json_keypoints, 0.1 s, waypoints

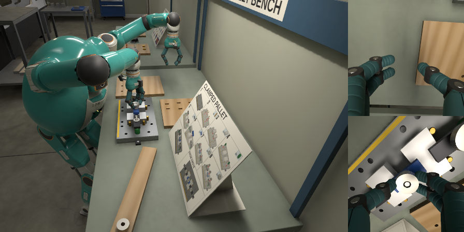R 351 -25 96, 0 1 -100, 19 98 1, 26, tips 0 -22 145, 12 21 147, -12 22 147. L 418 345 176, -1 0 -100, -90 -44 1, 36, tips 0 28 146, 12 -26 146, -12 -26 147. Base. Camera 769 -869 663, -21 80 -56, 96 28 3
{"right": {"points": [350.3, -25.9, 216.1, 346.4, -47.7, 95.9, 355.2, -2.2, 96.3], "thumb": [0.0, -21.9, 144.7], "index": [11.5, 21.3, 146.8], "middle": [-11.5, 21.8, 146.5]}, "left": {"points": [419.1, 345.4, 295.9, 392.8, 332.8, 176.2, 443.1, 357.6, 175.6], "thumb": [0.0, 27.6, 146.1], "index": [11.5, -25.7, 146.3], "middle": [-11.5, -25.6, 146.9]}, "base": [0.0, 0.0, 0.000]}

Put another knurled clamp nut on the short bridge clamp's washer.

{"right": {"points": [348.3, -25.5, 215.9, 334.5, -32.3, 95.8, 363.2, -18.9, 95.9], "thumb": [0.0, -3.2, 137.2], "index": [11.5, 6.9, 142.4], "middle": [-11.5, 7.4, 142.1]}, "left": {"points": [418.5, 344.7, 295.9, 392.8, 332.1, 176.0, 443.5, 357.7, 175.9], "thumb": [0.0, 27.7, 146.0], "index": [11.5, -26.5, 147.2], "middle": [-11.5, -26.6, 146.9]}, "base": [0.3, 0.3, 0.000]}
